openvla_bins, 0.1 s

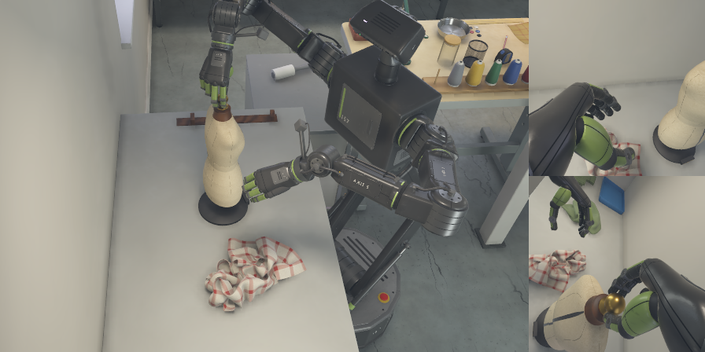R -114 -210 1582, -4 66 75, -22 72 -66, 25, tips 14 26 124, 24 65 125, 6 66 125, -9 40 65, -21 39 59. L -8 14 1534, -24 20 95, 93 -24 29, 59, tips 15 -9 124, 21 -84 126, 4 -84 126, -13 -84 121, -28 -86 109. Base. Camera 1509, 4 -66 -75

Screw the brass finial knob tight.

128 129 128 127 154 157 23 128 128 128 128 128 128 128 128 128 128 128 128 128 129 128 128 128 128 128 128 128 158 128 128 128 128 128 128 128 128 128 128 128 128 128 128 128 128 128 128
